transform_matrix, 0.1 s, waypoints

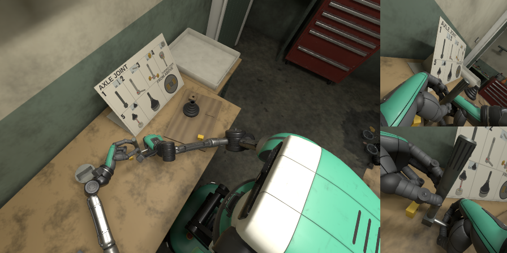R 519 4 2, 12 23 -97, 91 -42 2, 0, tips 17 35 106, 18 57 108, 7 43 67, -10 40 59, -21 41 54. L 537 45 99, -37 -88 -29, -92 40 -3, 12, tips 16 -31 124, 24 -59 125, 7 -59 126, -10 -43 56, -22 -42 51. Base. Camera 225 170 867, 23 -41 -88, -77 -63 9
right matrix: 0.399 0.909 0.123 0.519 0.880 -0.417 0.225 0.004 0.256 0.019 -0.966 0.002; gripper: 0.000; thumb: 0.017 0.035 0.106; index: 0.018 0.057 0.108; middle: 0.007 0.043 0.067; ring: -0.010 0.040 0.059; little: -0.021 0.041 0.054
left matrix: -0.143 -0.918 -0.371 0.537 -0.255 0.396 -0.882 0.045 0.956 -0.031 -0.291 0.099; gripper: 0.012; thumb: 0.016 -0.031 0.124; index: 0.024 -0.059 0.125; middle: 0.007 -0.059 0.126; ring: -0.010 -0.043 0.056; little: -0.022 -0.042 0.051
base: 0.000 0.000 0.000

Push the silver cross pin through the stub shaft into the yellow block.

right matrix: 0.400 0.909 0.115 0.519 0.884 -0.416 0.215 0.004 0.243 0.016 -0.970 0.002; thumb: 0.018 0.040 0.104; index: 0.019 0.051 0.105; middle: 0.007 0.043 0.065; ring: -0.010 0.041 0.058; little: -0.021 0.041 0.053
left matrix: -0.144 -0.912 -0.384 0.537 -0.245 0.409 -0.879 0.044 0.959 -0.032 -0.282 0.099; gripper: 0.000; thumb: 0.017 -0.051 0.117; index: 0.022 -0.049 0.121; middle: 0.005 -0.050 0.121; ring: -0.010 -0.041 0.057
